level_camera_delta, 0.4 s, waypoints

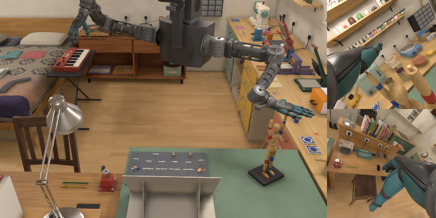R -482 577 1741, 0 100 0, -52 0 -85, 96, tips 15 -12 123, 21 106 124, 4 106 125, -13 107 122. L 625 843 1240, 45 88 -18, -82 48 32, 30, tips 55 -104 74, 26 -144 97, 4 -154 101, -18 -145 98. Base. Camera 1186, 0 52 85, 100 0 0

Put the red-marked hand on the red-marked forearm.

R500500500t500500500i500500500 L470446484500500500499t500500500i500501501m500499499r500500500 B500500500
